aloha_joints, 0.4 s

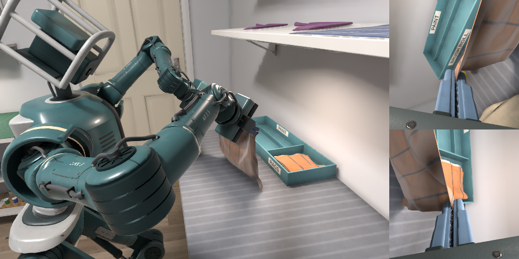R joints 113 50 -98 114 77 -47 -39, 532 -93 217, 64 47 -60, 59 19 78, 2. L joints 129 25 -108 120 74 -96 21, 466 126 215, 70 34 -63, -60 -20 -78, 2. Torso joints 267. Base. Camera 303 -709 498, 10 92 -39, 99 -13 -7
[2.248, 0.439, -1.884, 2.103, 1.294, -1.671, 0.364, 0.02, 1.970, 0.864, -1.716, 1.995, 1.337, -0.823, -0.678, 0.02, 0.267, 0.000, 0.000, 0.000]

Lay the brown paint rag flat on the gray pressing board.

[2.255, 0.422, -1.820, 2.154, 1.446, -1.692, 0.417, 0.00, 2.006, 0.928, -1.712, 2.089, 1.456, -0.918, -0.687, 0.00, 0.267, 0.000, 0.000, 0.000]
